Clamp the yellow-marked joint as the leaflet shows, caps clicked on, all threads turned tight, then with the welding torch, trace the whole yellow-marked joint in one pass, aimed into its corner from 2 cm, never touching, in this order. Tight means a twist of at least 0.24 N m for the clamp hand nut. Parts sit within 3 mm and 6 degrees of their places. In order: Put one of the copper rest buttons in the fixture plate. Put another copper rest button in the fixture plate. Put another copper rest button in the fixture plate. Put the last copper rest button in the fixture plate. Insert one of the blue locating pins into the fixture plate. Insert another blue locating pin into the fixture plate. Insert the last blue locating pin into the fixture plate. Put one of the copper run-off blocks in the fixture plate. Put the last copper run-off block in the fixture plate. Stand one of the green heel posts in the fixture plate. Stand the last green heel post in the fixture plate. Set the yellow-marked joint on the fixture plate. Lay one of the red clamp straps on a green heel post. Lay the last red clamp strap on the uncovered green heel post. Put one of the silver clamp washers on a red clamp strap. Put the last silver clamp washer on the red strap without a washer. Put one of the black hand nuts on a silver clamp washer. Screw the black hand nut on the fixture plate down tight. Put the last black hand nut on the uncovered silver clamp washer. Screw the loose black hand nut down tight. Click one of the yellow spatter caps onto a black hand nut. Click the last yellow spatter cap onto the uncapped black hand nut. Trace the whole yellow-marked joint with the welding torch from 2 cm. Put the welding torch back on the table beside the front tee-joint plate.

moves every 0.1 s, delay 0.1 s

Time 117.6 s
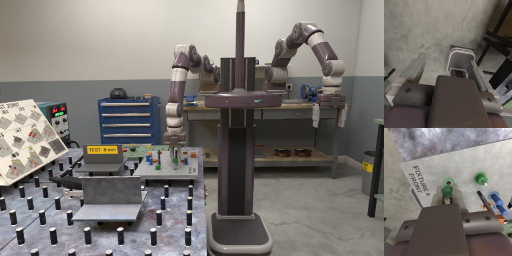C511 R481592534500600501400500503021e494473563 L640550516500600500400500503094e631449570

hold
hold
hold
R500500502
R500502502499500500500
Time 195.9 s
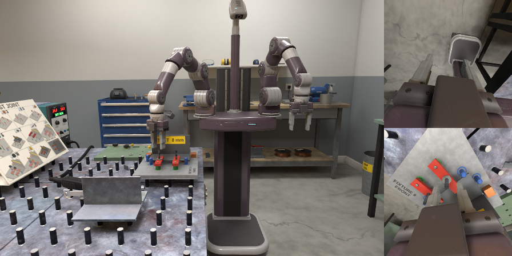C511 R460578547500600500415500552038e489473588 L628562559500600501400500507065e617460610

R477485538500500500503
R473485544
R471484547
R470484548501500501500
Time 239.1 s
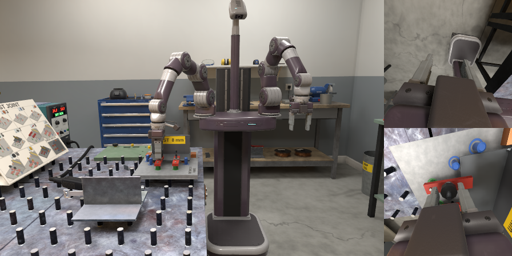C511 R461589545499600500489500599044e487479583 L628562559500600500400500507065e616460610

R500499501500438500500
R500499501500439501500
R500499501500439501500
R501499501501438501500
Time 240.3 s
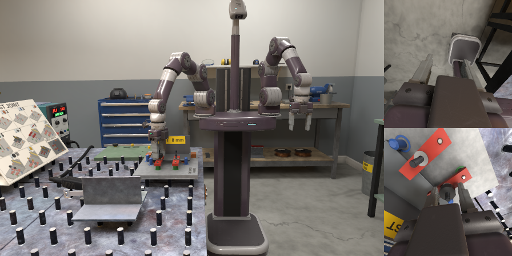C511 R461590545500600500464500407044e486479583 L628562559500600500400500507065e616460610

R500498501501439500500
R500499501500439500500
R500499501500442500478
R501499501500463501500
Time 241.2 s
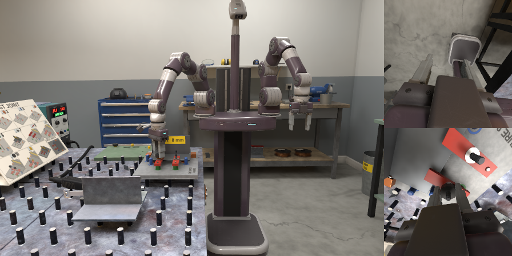C511 R461590546500600501568500426033e486479583 L628562559500600500400500507065e616460610

R501499499499547500500
R501499499499558500500
R501499499499559500500
R501499499499560500500
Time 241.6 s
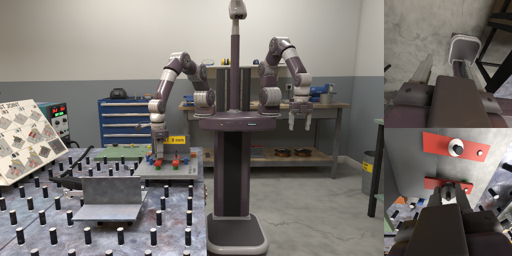C511 R461590546500600501522501402033e486479583 L628562559500600500400500507065e616460610

R501499499499560500500
R501499499499559500500
R501499499499559500500
R501499499499560500500
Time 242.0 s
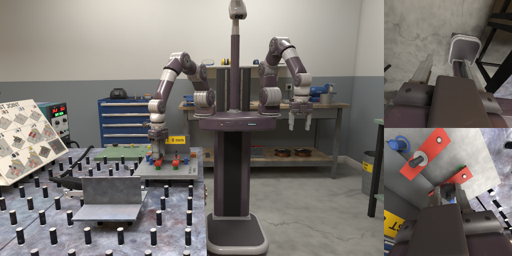C511 R461590546500600501442501418033e486479583 L628562559500600500400500507065e616460610

R501499499499560500500
R501499499499560500500
R501499499499560500500
R501499499499559501500
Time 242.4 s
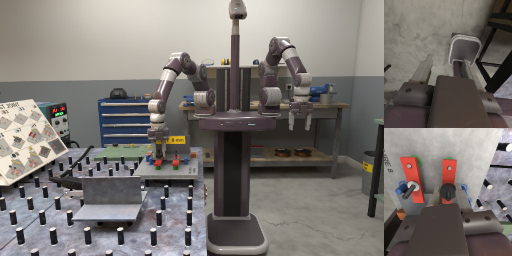C511 R461590546501600501401501489033e486479583 L628562559500600500400500507065e616460610

R501499499499559501500
R501499499499560500500
R501499499499557500500
R501499499499540500500
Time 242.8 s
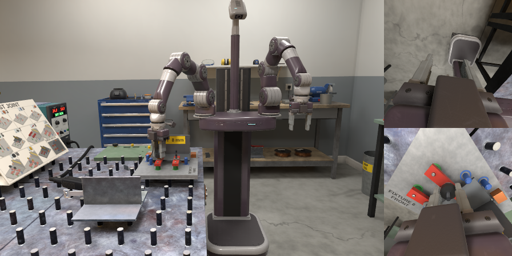C511 R461590546500600501425500566033e486479583 L628562559500600500400500507065e616460610

R501499499499522500500
R501499499499512500500
R501499499499509500500
R501499499499509500500
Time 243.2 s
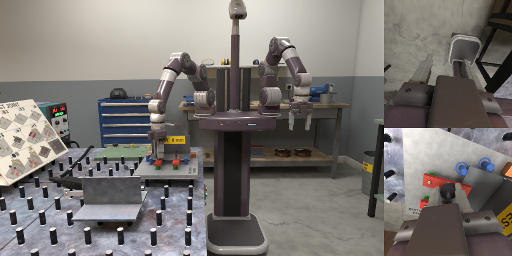C511 R461590546500600501457499590033e486479583 L628562559500600500400500507065e616460610

R501499499499511500500
R501498499499517500500
R501498499499523500500
R501498499499526500500
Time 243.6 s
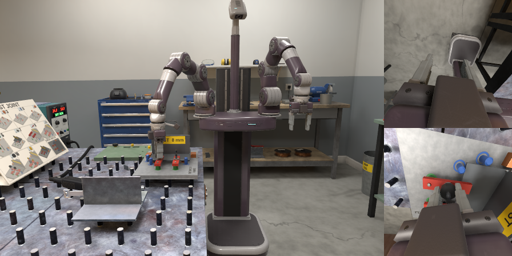C511 R461590546500600501472499596033e486479583 L628562559500600500400500507065e616460610

R501498499499527500500
R501498499499527500500
R501498499499526500500
R501498499499520500500
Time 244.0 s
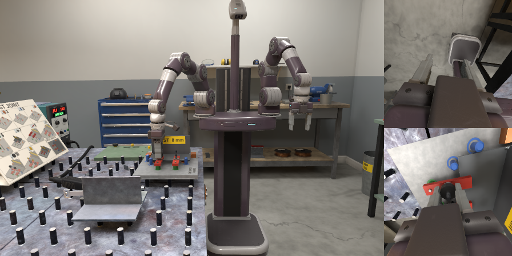C511 R461590546500600501508499600033e486479583 L628562559500600500400500507065e616460610

R501498499499514500500
R501498499499511500500
R501499501500496500500
hold
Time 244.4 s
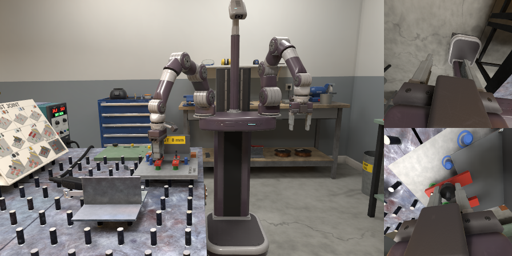C511 R461590546500600501530499595033e486479583 L628562559500600500400500507065e616460610

hold
hold
hold
R501499500499517500500
R501499500499533500500
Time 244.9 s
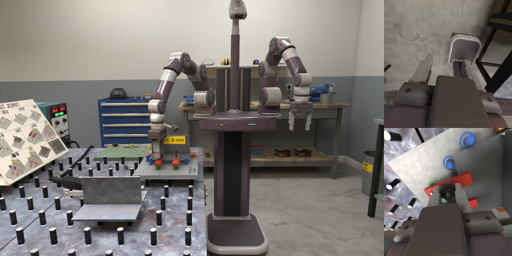C511 R461590546500600501523499597033e486479583 L628562559500600500400500507065e617460610

R501499500499541500500
R501499500499539501500
R501499500499526501500
R501499500499512501500
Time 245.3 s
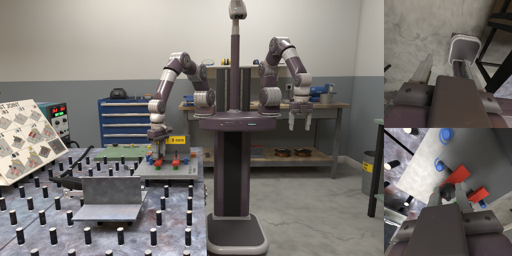C511 R461590546500600501566499575033e486479583 L628562559500600500400500507065e617460610

hold
R501499500499502500500
hold
hold
R501499500499509500500
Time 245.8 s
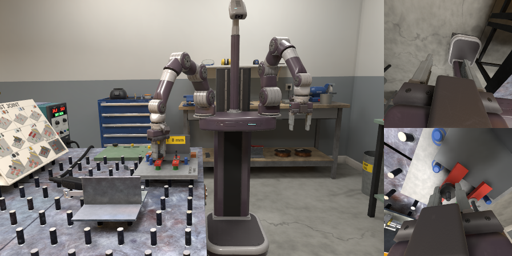C511 R461590546500600501573499568033e486479583 L628562559500600500400500507065e616460610

R501499500499515500500
R501499500499513500500
hold
hold
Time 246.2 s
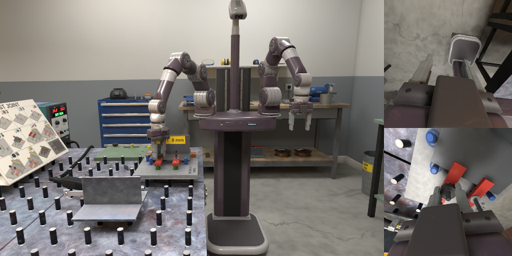C511 R461590546500600500581500559033e486479583 L628562559500600500400500507065e616460610

R501499501500503500514
hold
hold
hold
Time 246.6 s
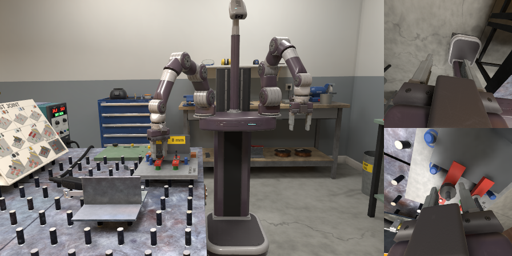C511 R461590546500600501582500557047e486479583 L628562559500600501400500507065e617460610

R500497501
R500489501
R500479501
R500472502
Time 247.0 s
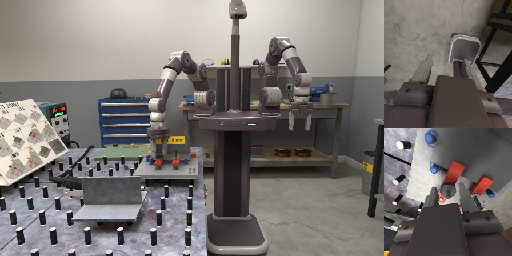C511 R461587546500600501583500557047e487478584 L628562559500600501400500507065e617460610

R498471505
R492475512500499501500
R485481522501499501503
R478482533502500501500
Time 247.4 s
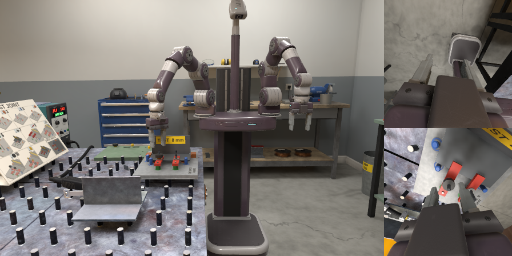C511 R459577549499600500582501557047e489472589 L628562559500600501400500507065e617460610

R473481540502500501503
R470480544503499502500
R469482547503499502500
R468488548503500502500
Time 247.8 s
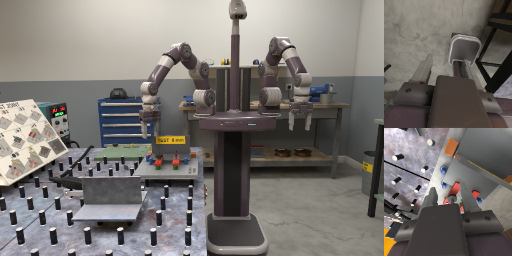C511 R448569565498600503582500558052e487467599 L628562559500600501400500507065e617460610

R468496548503500502500
R467505548504499503500
R467512548
R468515547503499502500
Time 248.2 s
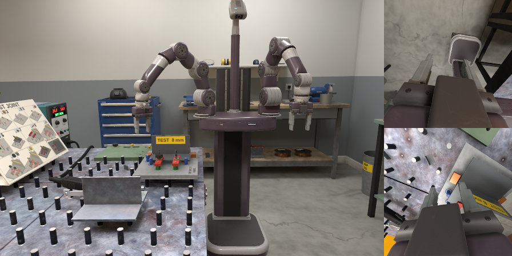C511 R434569584495600506581501558052e483465607 L628562559500600500400500507065e617460610

R468515547503499503500
R468515547503500503500
R469515547503500503500
R468515547504499503500
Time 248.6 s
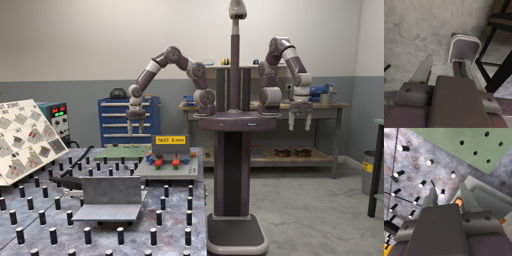C511 R421575604493599508581501559052e474469614 L628562559500600500400500507065e617460610

R468515547
R468515547503499503500
R469515547503500503500
R469515547503500503500
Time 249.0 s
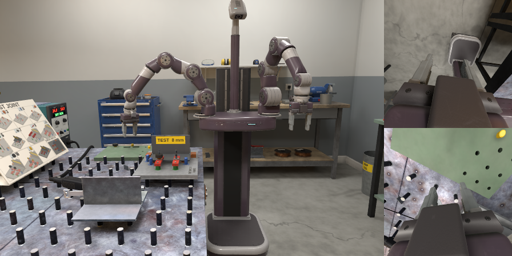C511 R408582623490599512580501560052e464476621 L628562559500600500400500507065e617460610

R468515547503499503500
R468515547504499503500
R468515546
R469515546503499503500
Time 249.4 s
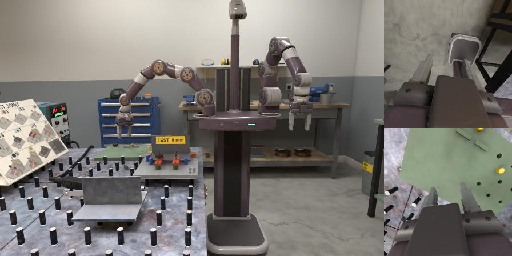C511 R395588642488598515580500560052e455485630 L628562559500600500400500507065e617460610

R469515547503499503500
R469515547503499503500
R468515546503499503500
R469514544503499503500
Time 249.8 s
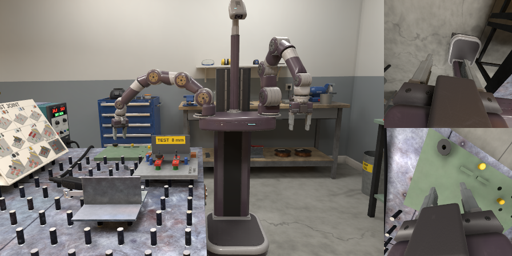C511 R382595661486597518579500562052e448497640 L628562559500600500400500507065e617460610

R472513541503500503500
R478510533503500502500
R485507523
R492504511
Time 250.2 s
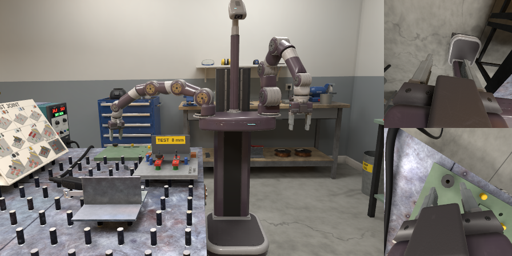C511 R371600676484597521579500562052e442514648 L628562559500600500400500507065e617460610

R498501504501500502500
R500499500
hold
hold
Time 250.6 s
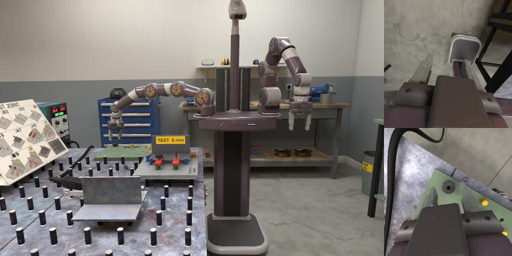C511 R370601678483596521579500562052e442518650 L628562559500600500400500507065e617460610

hold
hold
R500499499
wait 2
R501499500
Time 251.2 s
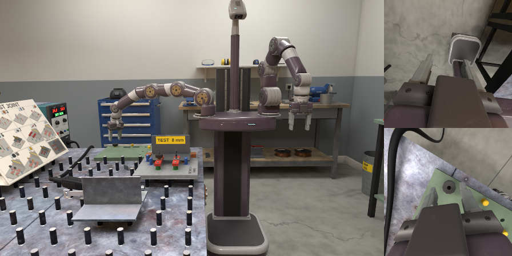C511 R370601678483596522579500562052e442518649 L628562559500600500400500507065e617460610

hold
R501502500500498500500
R501508500500496500500
R501513500500495500500
R501514500500496500500
